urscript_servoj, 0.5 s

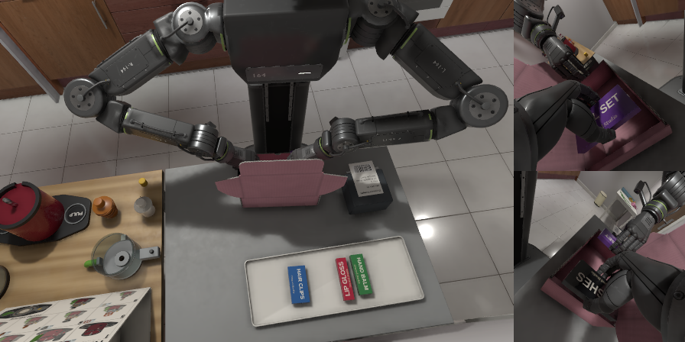R joints 56 67 -97 138 64 -41 -20, 265 -117 116, 0 0 -100, -1 100 0, 45, tips 13 9 104, 18 67 105, 4 67 105, -11 67 102, -24 64 92. L joints 70 49 -112 136 50 -39 6, 267 50 114, -1 1 -100, 0 100 1, 51, tips 13 -8 105, 18 -72 106, 4 -72 105, -11 -72 102, -23 -69 92. Torso joints 764. Base. Camera 737 -52 982, -47 -3 -88, 2 100 -5
servoj([0.9837, 1.1616, -1.6845, 2.4171, 1.1205, -0.7171, -0.3412]) # right
rq_move(111) # right
set_thumb([0.013, 0.009, 0.104]) # right
set_index([0.018, 0.067, 0.105]) # right
set_middle([0.004, 0.067, 0.105]) # right
set_ring([-0.011, 0.067, 0.102]) # right
set_little([-0.024, 0.064, 0.092]) # right
servoj([1.2287, 0.8624, -1.9497, 2.3766, 0.8750, -0.6822, 0.1098]) # left
rq_move(92) # left
set_thumb([0.013, -0.008, 0.105]) # left
set_index([0.018, -0.072, 0.106]) # left
set_middle([0.004, -0.072, 0.105]) # left
set_ring([-0.011, -0.072, 0.102]) # left
set_little([-0.023, -0.069, 0.092]) # left
set_torso([0.764])
set_base([0.000, 0.000, 0.0000])

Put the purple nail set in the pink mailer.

servoj([0.9564, 1.0036, -1.6523, 2.3866, 1.0056, -0.7770, -0.1757]) # right
rq_move(159) # right
set_thumb([0.013, 0.022, 0.103]) # right
set_index([0.018, 0.060, 0.104]) # right
set_middle([0.004, 0.064, 0.104]) # right
set_ring([-0.011, 0.065, 0.102]) # right
set_little([-0.023, 0.063, 0.092]) # right
servoj([1.2120, 0.8240, -1.9294, 2.3600, 0.8572, -0.6977, 0.1391]) # left
rq_move(138) # left
set_thumb([0.013, -0.020, 0.104]) # left
set_index([0.018, -0.066, 0.105]) # left
set_middle([0.003, -0.068, 0.105]) # left
set_ring([-0.010, -0.070, 0.102]) # left
set_little([-0.023, -0.068, 0.092]) # left
set_base([0.000, 0.000, -0.0001])
